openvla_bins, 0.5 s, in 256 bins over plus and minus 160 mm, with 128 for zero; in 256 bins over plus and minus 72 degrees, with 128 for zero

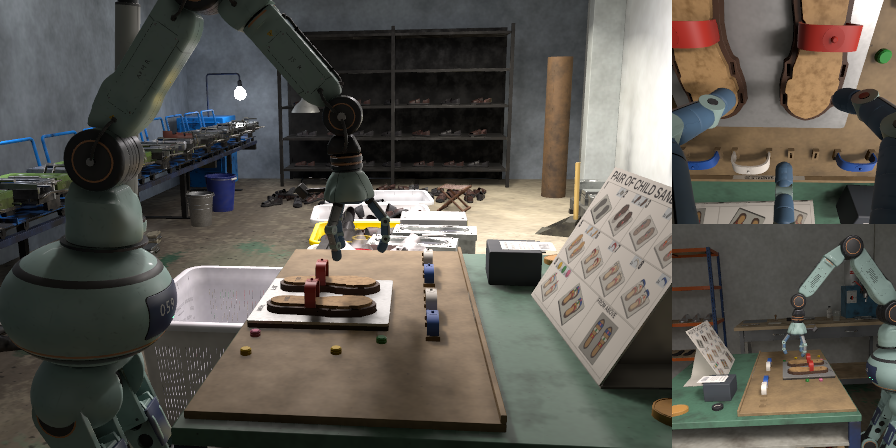R 33 44 1314, 8 98 20, 58 -21 79, 91, tips 0 -53 147, 46 27 147, -47 27 147. Base. Camera 1299, -1 -98 -21

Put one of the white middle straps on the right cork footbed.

226 136 83 128 131 121 165 128 128 128 128 128 128 128 128 128 128 128 128
